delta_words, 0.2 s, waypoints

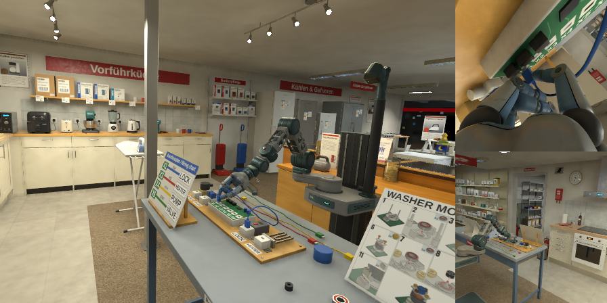R -12 391 1188, -73 53 -43, -46 -85 -27, 0, tips 0 25 125, 16 0 155, 0 -17 91, -17 0 155. Base. Camera 467, 1 15 99, 100 -5 0

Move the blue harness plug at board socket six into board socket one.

R left 2 down 6 ccw 1 tipright 1t500505495i482500489m500495501r519500489 B500500500
